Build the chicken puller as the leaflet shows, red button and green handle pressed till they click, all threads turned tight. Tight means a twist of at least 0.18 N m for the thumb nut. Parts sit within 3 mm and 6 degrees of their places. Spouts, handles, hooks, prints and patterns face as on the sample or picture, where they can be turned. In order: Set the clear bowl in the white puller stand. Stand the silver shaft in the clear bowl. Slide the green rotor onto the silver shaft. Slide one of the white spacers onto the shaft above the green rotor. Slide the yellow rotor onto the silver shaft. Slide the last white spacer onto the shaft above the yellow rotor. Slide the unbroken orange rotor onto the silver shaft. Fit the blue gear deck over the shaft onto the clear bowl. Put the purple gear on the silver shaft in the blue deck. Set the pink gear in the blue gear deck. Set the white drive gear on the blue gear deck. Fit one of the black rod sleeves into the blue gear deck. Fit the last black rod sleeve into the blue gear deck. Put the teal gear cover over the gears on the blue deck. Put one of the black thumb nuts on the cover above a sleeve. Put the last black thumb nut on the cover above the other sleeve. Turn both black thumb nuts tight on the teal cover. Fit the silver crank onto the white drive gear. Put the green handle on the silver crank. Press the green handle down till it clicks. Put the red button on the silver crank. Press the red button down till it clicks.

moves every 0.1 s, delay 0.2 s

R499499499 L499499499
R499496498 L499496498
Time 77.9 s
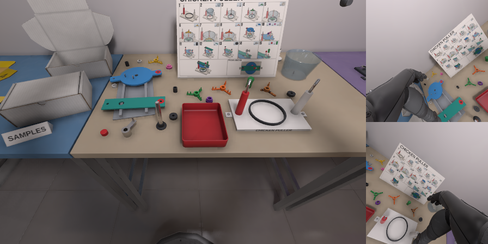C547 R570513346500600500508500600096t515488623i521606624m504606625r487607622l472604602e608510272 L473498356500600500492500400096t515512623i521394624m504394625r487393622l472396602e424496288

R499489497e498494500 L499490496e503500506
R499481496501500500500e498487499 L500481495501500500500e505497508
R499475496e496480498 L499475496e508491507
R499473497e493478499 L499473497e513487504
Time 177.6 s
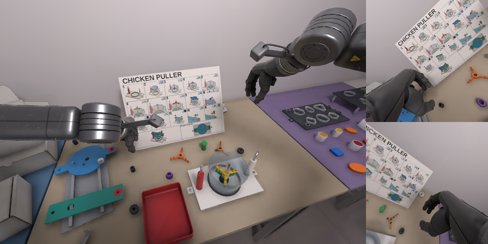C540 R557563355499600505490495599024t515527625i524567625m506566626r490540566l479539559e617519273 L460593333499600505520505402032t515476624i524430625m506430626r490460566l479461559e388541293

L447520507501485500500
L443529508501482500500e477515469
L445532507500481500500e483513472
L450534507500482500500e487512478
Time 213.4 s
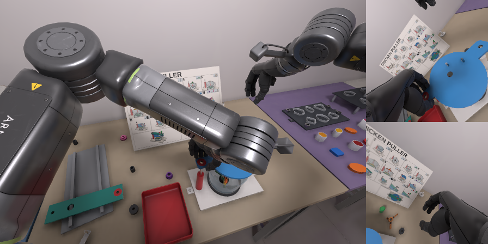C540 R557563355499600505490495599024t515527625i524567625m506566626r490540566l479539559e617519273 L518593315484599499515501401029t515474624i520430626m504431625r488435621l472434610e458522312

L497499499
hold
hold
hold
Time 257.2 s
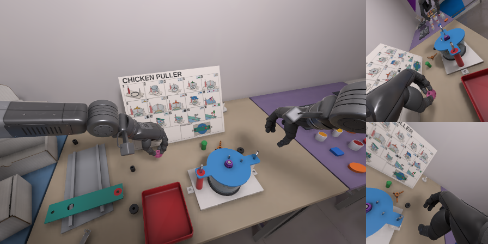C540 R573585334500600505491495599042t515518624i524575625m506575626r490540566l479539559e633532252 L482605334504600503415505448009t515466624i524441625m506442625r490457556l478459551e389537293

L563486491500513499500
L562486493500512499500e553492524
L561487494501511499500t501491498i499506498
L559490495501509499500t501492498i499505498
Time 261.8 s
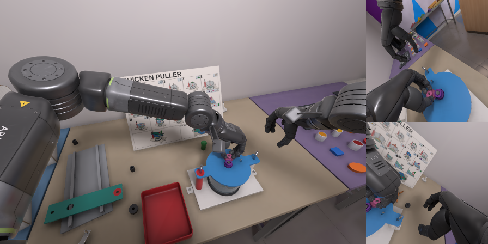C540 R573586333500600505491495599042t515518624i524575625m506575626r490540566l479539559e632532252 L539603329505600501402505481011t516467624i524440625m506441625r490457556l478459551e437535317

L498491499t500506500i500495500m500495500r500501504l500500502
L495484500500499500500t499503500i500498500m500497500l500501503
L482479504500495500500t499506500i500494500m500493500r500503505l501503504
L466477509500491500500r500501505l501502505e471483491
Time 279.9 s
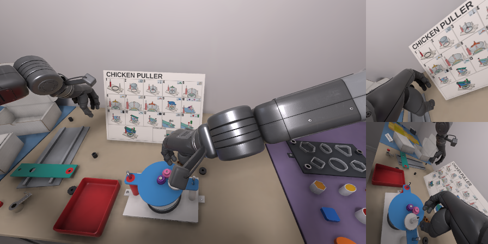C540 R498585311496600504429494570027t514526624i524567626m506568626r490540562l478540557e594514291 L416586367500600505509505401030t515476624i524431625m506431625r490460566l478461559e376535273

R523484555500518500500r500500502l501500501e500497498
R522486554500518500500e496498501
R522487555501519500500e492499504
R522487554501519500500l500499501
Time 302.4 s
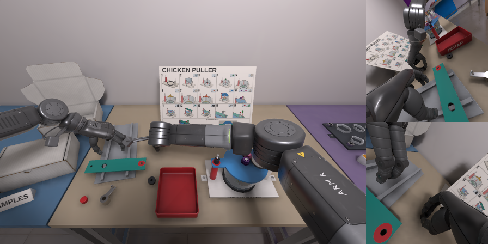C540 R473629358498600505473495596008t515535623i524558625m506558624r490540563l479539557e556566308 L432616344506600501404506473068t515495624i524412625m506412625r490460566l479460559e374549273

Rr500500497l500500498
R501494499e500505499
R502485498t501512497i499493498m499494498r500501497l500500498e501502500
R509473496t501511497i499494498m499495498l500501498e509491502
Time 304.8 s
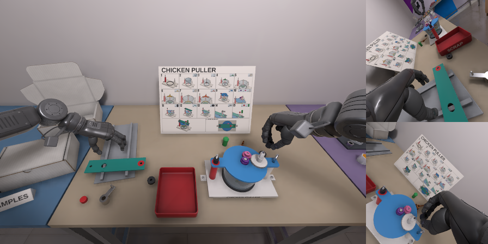C540 R570586327498600505473494596011t515533624i524558625m506558626r490541560l478540555e637551250 L432615344506600501404506473068t515495624i524412625m506412625r490460566l479460559e373549273

R502508500t501505498m500498499r500501498l500501498
hold
Rt501507498i499496499m500497499
Rt501512497i499494498m500495498r500501498l500501498
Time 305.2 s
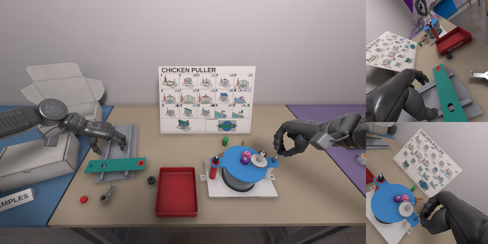C540 R576591324498600505473494596010t515534624i524558625m506559625r490542561l479540555e638552242 L432615344505600501404506473068t515495624i524412625m506412625r490460566l479460559e373549273

Rt501513496i499493498r500501497
Rm500495498l500501498
Rt501510497i499494498r500501498l500501498
R500500500t501508498i498495498m500496498
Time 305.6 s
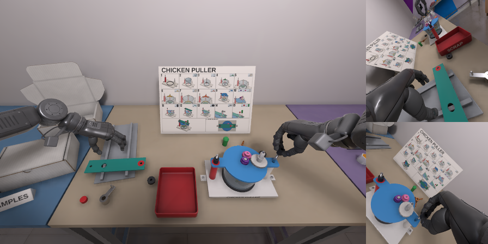C540 R576591325498600505473495596009t515535624i524558625m506558625r490542558l478541553e638552242 L432615344505600501404506473068t515495624i524412625m506412625r490460566l479460559e373549273

R499500501t501506499m500497499
Rt501505499i499496499
R500500500i500497499m500498499r500499501l501499501
Rt501504499i500498500m500499500r500499502l501499502
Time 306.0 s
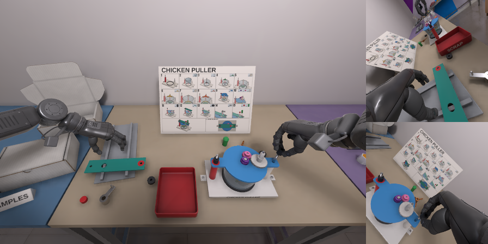C540 R576591325498600505473495596009t515534624i523558625m506558625r490543556l478542551e638552243 L432615344505600501404506473068t515495624i524412625m506412625r490460566l479460559e373549273

Rt501503499r500499503
Rt500502499r500499503l501499503
Ri499498499m500499499r500499503
Rt500501499r500499503l500499503
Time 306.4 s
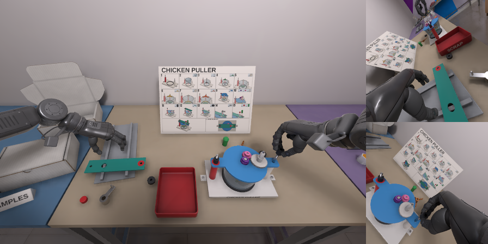C540 R576591325498600505473495596010t515533624i524558626m507559626r490542558l478541553e638552243 L432615344505600501404506473068t515495624i524412625m506412625r490460566l479460559e373549273

Rt500501500
Rt501505499m500499500
Rt501510498i499496499m500497499r500500499l501500499
Rt502514496i499494498m499495498r500500497l501501498
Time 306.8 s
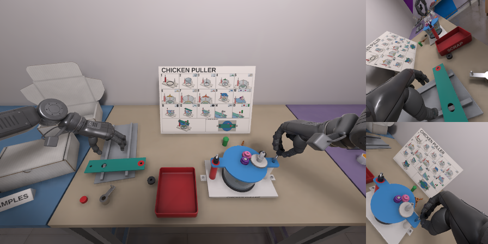C540 R576591325498600505473495596011t515532624i524558625m507558625r490541562l478540556e638552243 L432615344505600501404506473068t515495624i524412625m506412625r490460566l479460559e373549273

Rt501511497i499494498
R500502500t501507498i499495498m500496498r500500497l500501498
R500504501t501505499i499496499m500497499l500500498
R500504501t500504499m500498500r500501498l500500498
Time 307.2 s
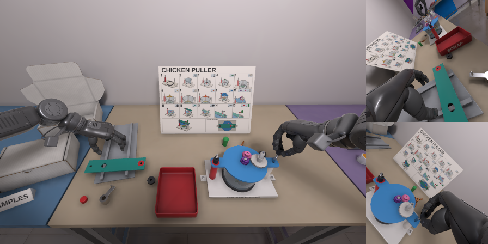C540 R576591325498600505473495596009t515535624i524558626m506558625r490541560l479540555e638552243 L432615344505600501404506473068t515495624i524412625m506412625r490460566l479460559e373549273

R501503500t500504499i500497499m500499500r500501500
R501503500t500503499i500498499l500500501
R500503499t500502499r500500502l500500502
R500503500m500499499r500499503l500499503
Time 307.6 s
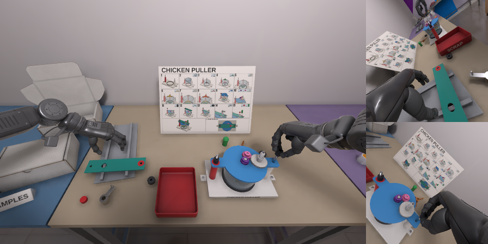C540 R576593325498600505473495596010t515534624i524558626m506558626r490542558l479541552e638553243 L432615344505600501404506473068t515495624i524412625m506412625r490460566l479460559e373549273

R500504500t500502500
Rt501505499
Rt501508498i499497499m500498499r499500500
Rr499501498l501501499
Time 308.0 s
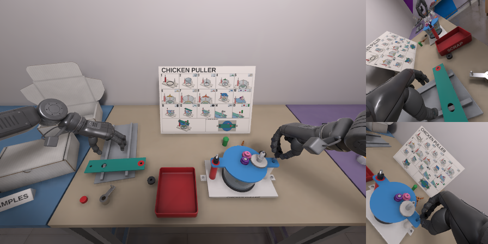C540 R576595325498600505473495596011t515533624i524558625m506558625r490541561l478540555e638553243 L432615344505600501404506473068t515495624i524412625m506412625r490460566l479460559e373549273

Rt501506498l501501498
R500501499
R500509499t500505499r500500499l500500499
R501516500
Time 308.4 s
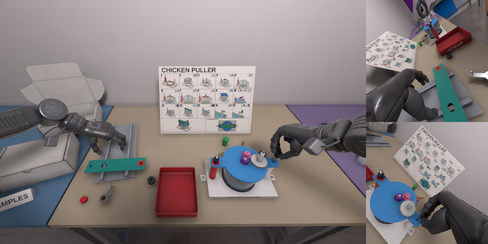C540 R576595325498600505473495596009t515534624i524558625m506559625r490542560l479540554e638553243 L432615344505600501404506473068t515495624i524412625m506412625r490460566l479460559e373549273

R501517500t501507498i499496499m500497499r500501499l500500499
R500512500r500501498
R500507499t501506498m500498499
R500505500t501504499r500500499
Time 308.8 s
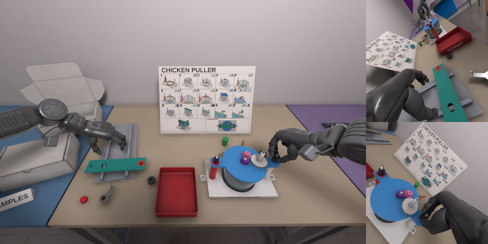C540 R576600325498600505473495596010t515534624i524558625m506558625r490542559l478541553e638554242 L432615344505600501404506473068t515495624i524412625m506412625r490460566l479460559e373549273

Ri499497499r500500501
Rl501500501
Rt500505499m500498500
hold
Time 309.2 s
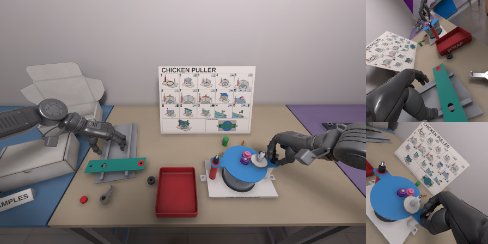C540 R576603325498600505473495596010t515534624i524558625m506558625r490542558l478541553e638555242 L432615344505600501404506473068t515495624i524412625m506412625r490460566l479460559e373549273

Rt500504499m500499500
R500499499t500501500i500499500
Rt500499500i500501500m500500499
Rt500499500i500502500m500501499
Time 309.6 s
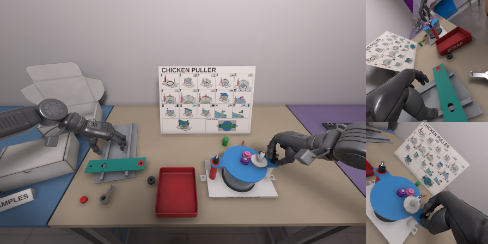C540 R576603325498600505473495596010t515534624i523558625m506558626r490542559l479541553e638555242 L432615344505600501404506473068t515495624i524412625m506412625r490460566l479460559e373549273

R500499500t500498500i500502500m500502500
Rt500497500i500503500m500503500
R500497500t500495500i500507500m500507500r500499501l500500501 L500499500500501500500
R500490500i500506500m500506500r500498503l500499502 L501496499500506500500
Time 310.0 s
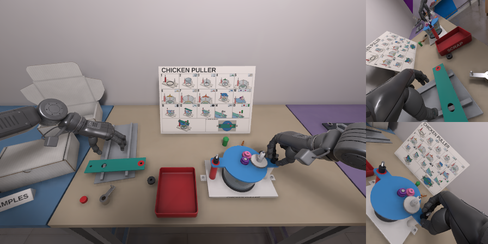C540 R576603325498600505473495596013t515532624i524560626m506560625r490542559l479541553e638555242 L432615344505600501404506473068t515495624i524412625m506412625r490460566l479460559e373549273

R501479500500501500500t500499500i500502500m500502500r500499504l500499504 L503494497500512500500
R506464504500505500500t500495500i500505500m500505500r500499505l500499504e500490503 L505496494500523501500
R513453509500511500500t500492500i500508500m500509500l501499504e499487507 L506499492500532501500
R526454519500521500500r500500502l500500502 L506500493500536500500
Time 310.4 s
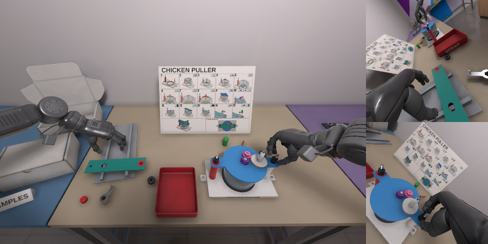C540 R576599325498600505474495596023t515528624i524566626m506566625r490541561l478540556e638554242 L432614344506600501402506482068t515495624i524412625m506412625r490460566l479460559e374549275

R539461528500530500500r500500502 L505502494500537500500
R547467534500535500500m500501500r500500501 L505502494500538501500e521499528
R549471535500537499500 L505502494500538501500e523497528
R547471534500535499500l501500500 L505501495500538501500e523498525
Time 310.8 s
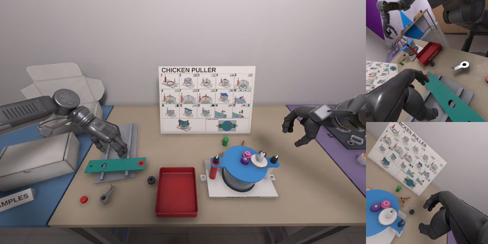C540 R586581333499600505502495600039t515520624i524574626m506574625r490541565l478539559e638550247 L435614341505600499405505531068t515495624i524412625m506412625r490460566l479460559e380549285

R542471530500529499500 L504503494500537501500e523500524
R530473521500520499500 L504503493501538501500e521500520
R516479510500512499500 L504504493501537501500e521500519
R506487503 L505505493500536500500e520499516
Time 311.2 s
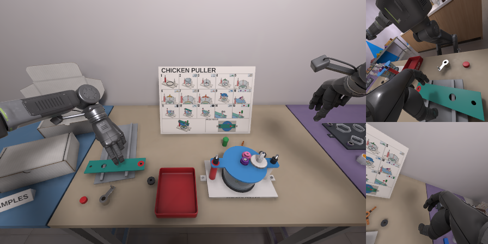C540 R606569347502600504548495588040t515520624i524574626m506574625r490540566l479539559e633545258 L436616338502600497435504576068t515495624i524412625m506412625r490460566l479460559e389549295

L504507494500533500500
R500499499 L503507496500523500500
L501508497500512501500
L499506499
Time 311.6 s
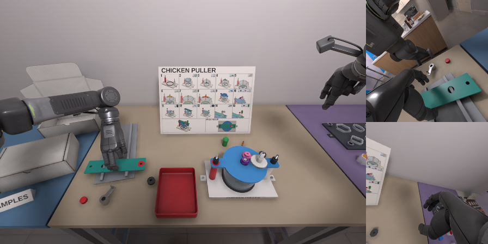C540 R610563350503600504557495582040t515520624i524574626m506574625r490540566l479539559e631543262 L438619336501600497482503598068t515495624i524412625m506412625r490460566l479460559e397549302

L499503499500501500500
L499501499
hold
hold
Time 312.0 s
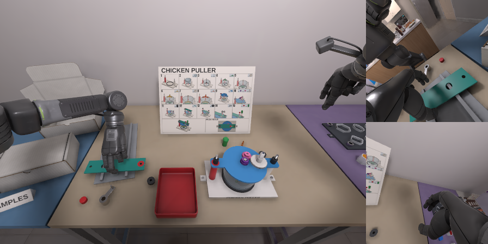C540 R610563350503600504557495582040t515520624i524574626m506574625r490540566l479539559e631543262 L438621335500600497493503600068t515495624i524412625m506412625r490460566l479460559e399550303

hold
hold
R499498499
R499498498 L498500500
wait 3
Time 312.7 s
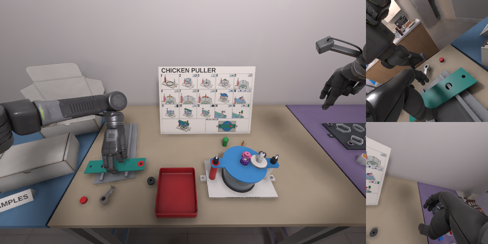C540 R610563349503600504557495582040t515520624i524574626m506574625r490540566l479539559e631543262 L438622335500600497493503600068t515495624i524412625m506412625r490460566l479460559e399550303

L499506499
L498512499
L498513499
L499509499
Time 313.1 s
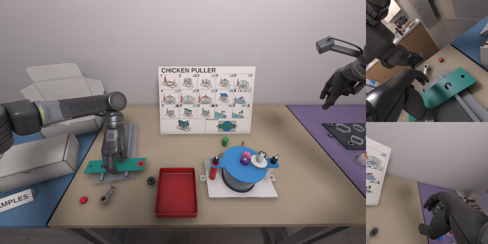C540 R610563349503600504557495582040t515520624i524574626m506574625r490540566l479539559e631543262 L438623335500600497493503600068t515495624i524412625m506412625r490460566l479460559e399551304

L500505499
L500503499
hold
hold
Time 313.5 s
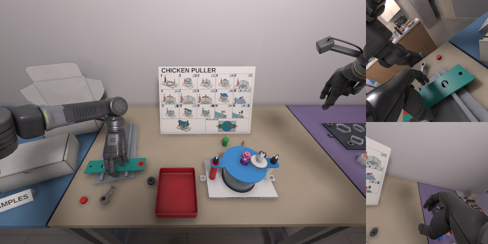C540 R610563349503600504557495582040t515520624i524574626m506574625r490540566l479539559e631543262 L438627335500600497493503600068t515495624i524412625m506412625r490460566l479460559e399553304

Lt500496500i500503500m500503500
Lt500491500i500508500m500508500
L499500499t500488500i500512500m500512500
Lt500497500i500501500m500501500
Lt500492500i500503500m500503500r500500498l500500499
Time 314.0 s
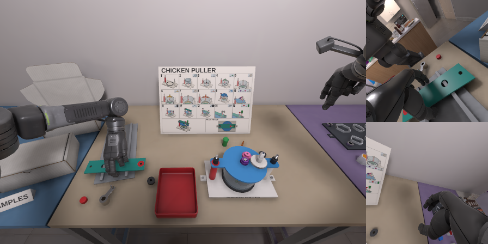C540 R610563349503600504557495582040t515520624i524574626m506574625r490540566l479539559e631543262 L438628335500600497493503600062t515491624i524415625m506415625r490460566l479460559e399554304

Lt501485498i499505499m500505498r500500497l500500497
Lt501483498i499508499m500508498
L500499499i499508499r500500497l501500497
Lt501483497i500510499m499510498r500500497
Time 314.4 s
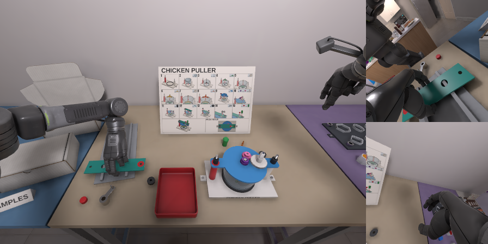C540 R610563349503600504557495582040t515520624i524574626m506574625r490540566l479539559e631543262 L437628335500600497493503600051t515485624i524419625m507419625r490460565l479460558e399554304

Ll501499498
Lr500500497l500500498
L500497499
L500490499501499500500r500499497l500500498
L502479499501496500500e497487498
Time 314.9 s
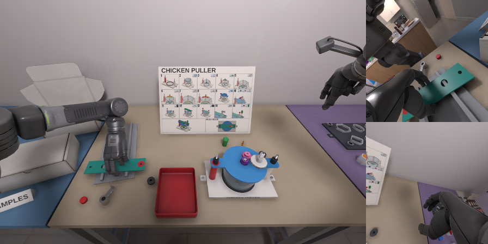C540 R610563349503600504557495582040t515520624i524574626m506574625r490540566l479539559e631543262 L438628335500600497493503600050t515485624i524420625m506420625r490460561l479460554e399554304

L511468498500489500500
L521461497500481500500r500499498l500499499
L529463495500475500500
Re500501500 L534467495500473499500e496487496
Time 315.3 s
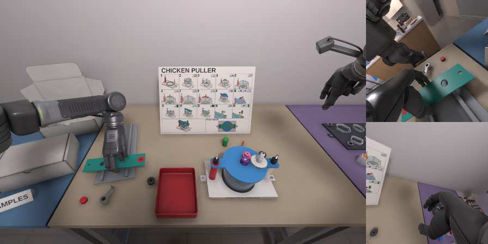C540 R610563349503600504557495582040t515520624i524574626m506574625r490540566l479539559e632543262 L440620335500600498485502599050t515485624i524420625m506420625r490459558l479460552e398550303

L535473495499472499500t500483497r499499499l500499499e496489496
L535478496500472499500e496491495
L534481495500472499500e495493495
L533483495500472499500e494492494
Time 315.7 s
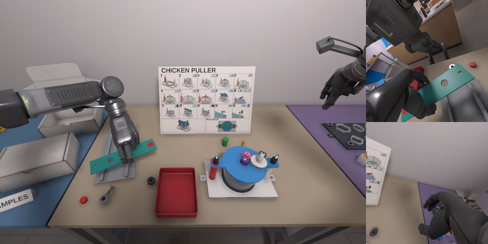C540 R610563349503600504557495582040t515520624i524574626m506574625r490540566l479539559e631543262 L453607334501600498450502587050t515485624i524420625m506420625r490458556l478459551e396544301

L532485495500471499500e495490494
L532485496500471499500
L531488495500472499500
L531487496501472499500
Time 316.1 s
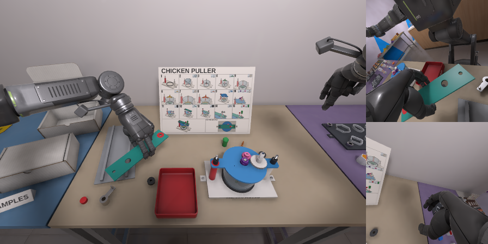C540 R610563349503600504557495582040t515520624i524574626m506574625r490540566l479539559e631543262 L467600332502600498420503560050t514485624i524420625m506420625r490458556l478458551e394540299

R499499499 L530489496500472500500
L530489496500471500500e505478498
L530490496501472500500t502482497i499509499r500499500e510471499
L531490496501472499500e516464499
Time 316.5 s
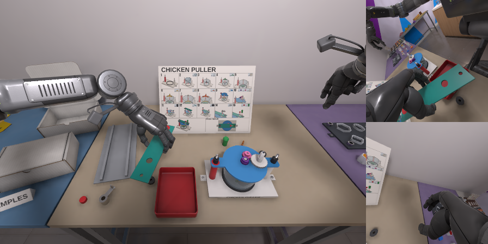C540 R610563349503600504557495582040t515520624i524574626m506574625r490540566l479539559e631543262 L481594331503600499403503522050t514485624i524420625m506420625r490458556l478458551e394535297

L531490495500471499500
L531490495500471499500m500508498
L529491495501474499500e550437491
L527493495500476499500e569428481
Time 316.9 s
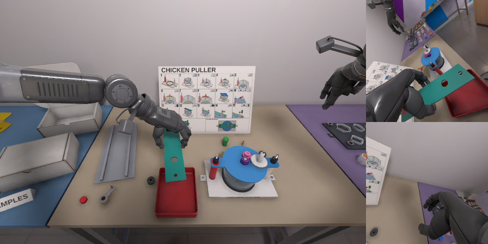C540 R610563349503600504557495582040t515520624i524574626m506574625r490540566l479539559e631543262 L494591330503600501402503481050t515485624i524420625m506420625r490457556l478458551e401520297

L523493497500478499500e580431471
L518494497500482500500e573450469
L515495497500486500500e548474480
L514496497500487499500e520494496
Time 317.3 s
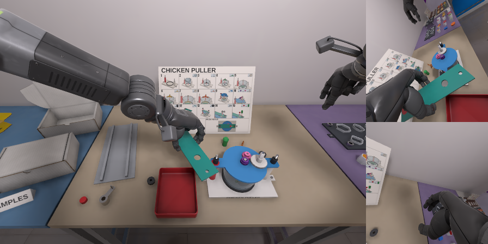C540 R610563349503600504557495582040t515520624i524574626m506574625r490540566l479539559e631543262 L506589329503600503414504449050t515485624i524420625m506420625r490457556l478458551e427493290

L516495498500484499500e503507510
L524494498500479499500e506513517
L532493497501475499500e521513517
L538493495501473499500e534512514
